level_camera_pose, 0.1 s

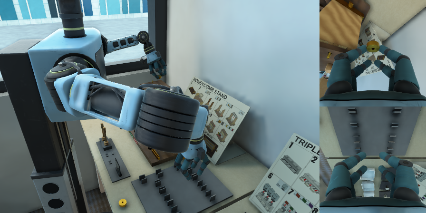R 105 555 561, 0 100 0, 89 0 46, 28, tips 19 -22 131, 19 22 131, -19 22 131, -19 -22 131. L 8 438 1179, 44 87 -24, 50 -1 87, 23, tips 19 20 131, 19 -19 131, -19 -10 128, -19 11 128. Base. Camera 717, 0 48 88, 100 0 0
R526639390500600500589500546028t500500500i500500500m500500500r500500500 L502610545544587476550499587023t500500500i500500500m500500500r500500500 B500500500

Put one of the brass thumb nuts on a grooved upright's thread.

R526639390500600500589500546027m500501500 L496598530532586461577500563008t500494499i500510497r500501500
